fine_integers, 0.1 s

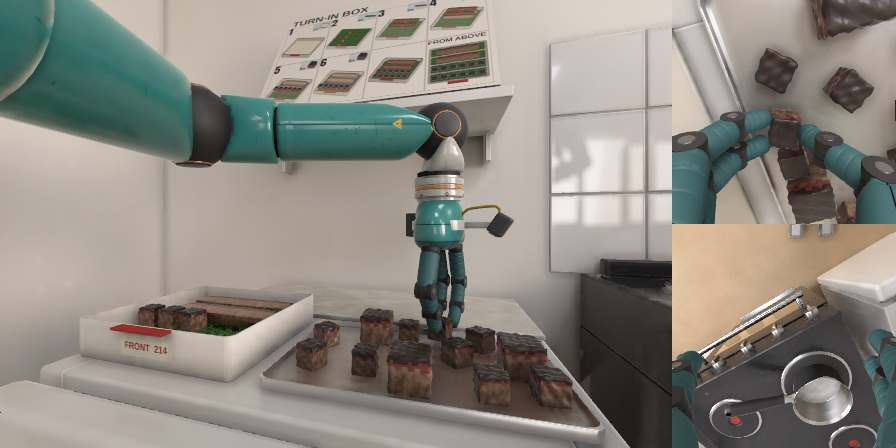R 390 -204 1168, 0 0 -100, 0 100 0, 126, tips 0 -75 146, 12 74 147, -12 74 147. L 549 275 888, 0 -1 -100, -98 -18 0, 20, tips 0 19 145, 12 -18 146, -12 -18 146. Base. Head 46 0. Camera 162 65 1006, 70 72 0, 72 -70 0
38951,-20416,116838,49,31392,47,12610,0,-7489,14558,1152,7364,14674,-1152,7364,14674,54862,27505,88846,24051,-20093,119,2028,0,1932,14479,1152,-1825,14612,-1151,-1789,14613,0,0,0,8008,4

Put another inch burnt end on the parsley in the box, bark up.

38928,-20431,116857,49,31388,51,12610,0,-7487,14559,1151,7360,14675,-1152,7360,14675,54508,28001,91246,24205,-20044,131,1745,0,1829,14426,1152,-1696,14586,-1152,-1648,14571,0,0,0,8008,18
